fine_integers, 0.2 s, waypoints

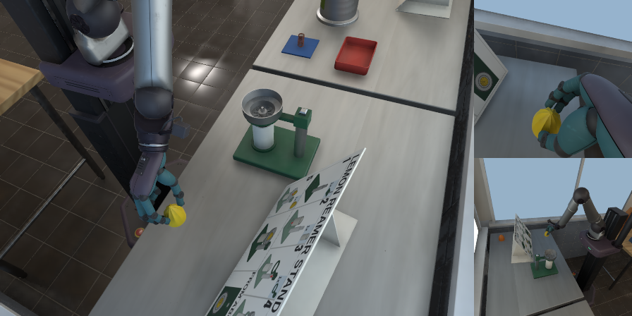R 366 -304 135, 40 -12 -91, -29 -96 0, 34, tips 15 21 124, 24 69 125, 6 71 125, -9 41 57, -21 41 52. Base. Camera 673 -529 760, -29 52 -81, 92 38 -9
36606,-30393,13494,29742,-4463,6483,3362,1491,2137,12405,2397,6921,12520,585,7076,12498,-944,4087,5705,-2132,4073,5179,0,0,0

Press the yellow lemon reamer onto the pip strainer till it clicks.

39143,-20720,18494,30243,-2451,6678,1901,1681,4167,11909,2287,5892,12309,559,6156,12196,-996,4136,5665,-2132,4173,5098,-15,-26,-1
